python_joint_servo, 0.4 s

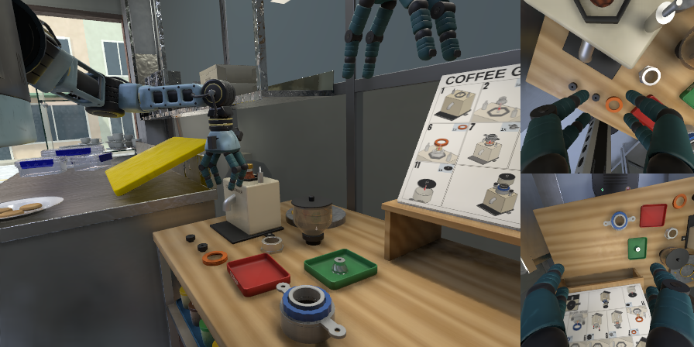R joints 98 12 -74 57 -93 109 136, 564 -78 389, 0 0 -100, 0 100 0, 112, tips 19 -66 131, 19 66 131, -19 66 131, -19 -66 131. L joints 50 70 -58 110 -105 91 -14, 429 338 171, -1 4 -100, 65 -76 -4, 48, tips 19 32 131, 19 -32 131, -19 -32 131, -19 32 131. Torso joints 738. Base. Camera 256 -387 324, 35 92 -18, 93 -36 -6
right.servo_j([1.716, 0.204, -1.296, 0.988, -1.619, 1.903, 2.367])
right.gripper.move(0.112)
right.move_thumb(0.019, -0.066, 0.131)
right.move_index(0.019, 0.066, 0.131)
right.move_middle(-0.019, 0.066, 0.131)
right.move_ring(-0.019, -0.066, 0.131)
left.servo_j([0.876, 1.230, -1.006, 1.925, -1.834, 1.583, -0.236])
left.gripper.move(0.048)
left.move_thumb(0.019, 0.032, 0.131)
left.move_index(0.019, -0.032, 0.131)
left.move_middle(-0.019, -0.032, 0.131)
left.move_ring(-0.019, 0.032, 0.131)
torso.move(0.738)
base.move(0.000, 0.000, 0.000)

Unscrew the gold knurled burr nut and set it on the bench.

right.servo_j([1.716, 0.203, -1.297, 0.986, -1.619, 1.902, 2.365])
left.servo_j([1.009, 1.218, -0.979, 1.691, -1.791, 1.702, -1.415])
left.gripper.move(0.049)
left.move_index(0.019, -0.033, 0.131)
left.move_middle(-0.019, -0.033, 0.131)
left.move_ring(-0.019, 0.033, 0.131)
